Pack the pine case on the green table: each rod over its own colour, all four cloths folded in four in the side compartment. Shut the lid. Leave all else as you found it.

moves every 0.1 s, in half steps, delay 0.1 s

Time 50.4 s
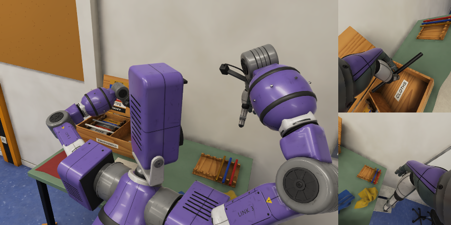C528 R565583410500600500555500584096t515488623i521606624m504606625r487607622e567573326 L471656514501600497418499442006t515464624i521442625m504443626r488445622e396631461

L406498537496468508500
L404498534498470507500
L407500528499472506500
L408504523499476506500
L412508515498480504500
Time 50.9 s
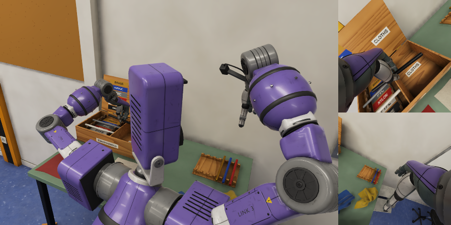C528 R565583410500600500555500584096t515488623i521606624m504606625r487607622e567573326 L446655523497600494438493422006t515464624i521442625m504443626r488445622e389633455

L411510510497484503500
L411512507497486503500
L413512506498488501500
L415512506498488501500
L421520504498488501500
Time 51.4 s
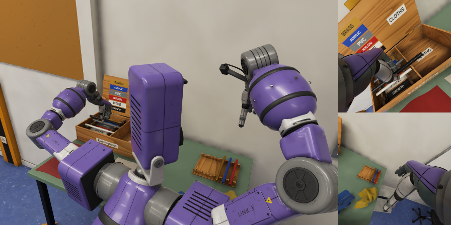C528 R565583410500600500555500584096t515488623i521606624m504606625r487607622e567573326 L421658525496600491450490414006t515464624i521442625m504443626r488445622e383634447

L437528505500490503500
L461536503e487510484
L486540501500498500500e491510489
L499534498e494506492
L500524500e493502495
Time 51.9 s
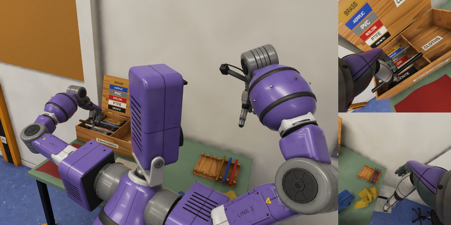C528 R565583410500600500555500584096t515488623i521606624m504606625r487607622e567574326 L410667526496599490455489411006t515464624i521442625m504443626r488445622e379636443

L500514500e496502498
Le498502501
hold
Lt498483494i500510497r500504498
hold
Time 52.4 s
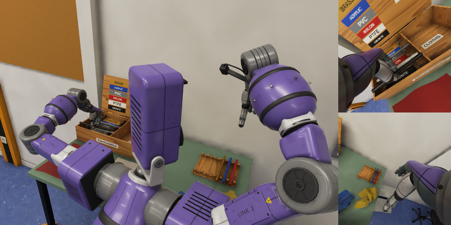C528 R566583410500600500555500584096t515488623i521606624m504606625r487607622e567573326 L410669526496599490455489411006t515464624i521442625m504443626r488445622e379637442

L500504500
L501510502501502502500
L501512502
L501510502500502500500
L501512502500502500500
